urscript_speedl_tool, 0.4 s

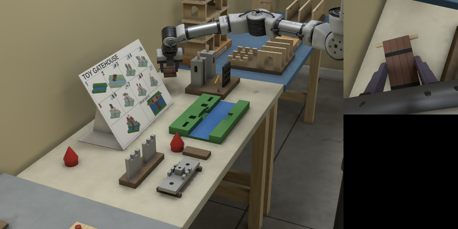R -38 759 1954, -4 85 53, 100 1 7, 55. Base. Camera 839, -2 45 89, 100 4 0

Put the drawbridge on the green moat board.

speedl(in_tool([-0.093, 0.018, -0.180, 0.31, 0.02, -0.51]), a=5)
rq_move(153)
set_base([0.000, 0.000, 0.000])
